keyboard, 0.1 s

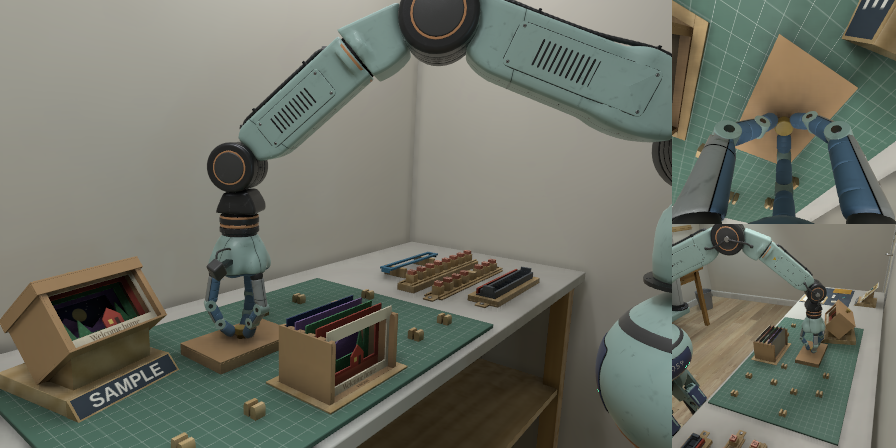R -143 303 771, 0 100 0, -76 0 65, 17, tips 0 -17 147, 14 8 147, -14 8 147. Base. Camera 349, 0 17 98, 100 -2 0

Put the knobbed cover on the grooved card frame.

> r1 x16
